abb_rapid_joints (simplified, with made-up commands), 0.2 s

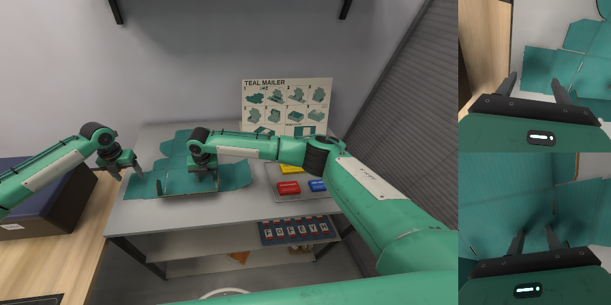R joints 70 10 -88 80 71 -85 70, 585 46 15, 0 0 -100, 2 -100 0, 45. L joints 56 53 -61 95 74 -90 39, 594 332 55, 0 -8 -100, 2 -100 8, 75. Torso joints 633. Base. Head -6 46. Camera 131 -6 626, 69 -7 -72, -10 -100 0
T_ROB_R: MoveAbsJ [70.3,9.7,-88.0,80.1,71.0,-85.0,69.9], v10, fine, tool0;
T_ROB_R: g_MoveTo 44.6;
T_ROB_L: MoveAbsJ [55.7,52.6,-61.2,95.3,73.9,-89.5,38.5], v10, fine, tool0;
T_ROB_L: g_MoveTo 74.9;
Set_torso [633.4];
Set_base [0.0,0.0,0.0];
Set_head [-5.7,45.8];

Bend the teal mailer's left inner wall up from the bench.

T_ROB_R: MoveAbsJ [69.0,9.8,-88.5,79.2,70.4,-83.1,69.1], v40, fine, tool0;
T_ROB_R: g_MoveTo 44.4;
T_ROB_L: MoveAbsJ [55.8,52.3,-61.2,95.1,73.7,-89.6,38.5], v10, fine, tool0;
Set_torso [632.3];
Set_base [-0.1,0.0,0.0];
Set_head [-5.6,45.8];
